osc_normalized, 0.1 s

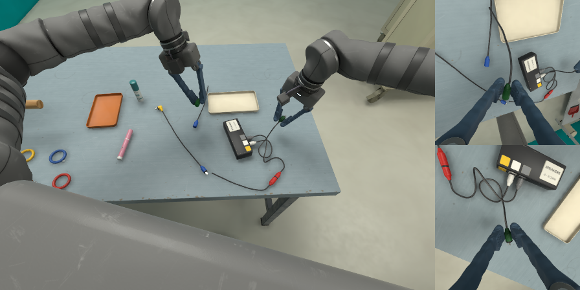R 552 -80 89, 3 15 -99, 47 87 15, 12. L 518 194 147, -9 -32 -94, 3 -95 32, 13. Camera 86 18 612, 51 13 -85, 25 -97 0

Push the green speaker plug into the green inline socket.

[-0.022, 0.027, 0.032, 0.043, -0.023, 0.050, 1.00, 0.060, -0.129, -0.007, -0.080, 0.004, -0.029, 0.99]
